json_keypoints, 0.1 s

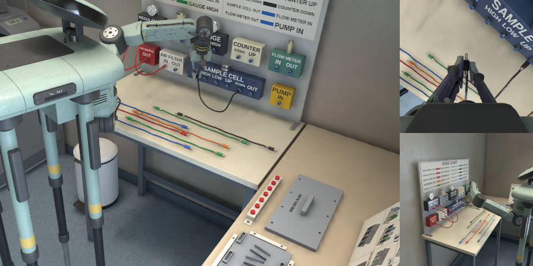R 759 54 184, 16 24 -96, 81 -58 -1, 11. Base. Camera -470 -1131 984, 62 57 -54, 71 -70 8
{"arm": {"points": [739.6, 25.2, 299.1, 746.3, 63.5, 184.5, 771.8, 45.2, 184.2]}, "base": [0.0, 0.0, 0.000]}

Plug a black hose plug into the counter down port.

{"arm": {"points": [755.1, 0.8, 321.6, 772.3, 32.7, 206.8, 786.5, 18.7, 206.8]}, "base": [-0.1, 0.0, 0.000]}
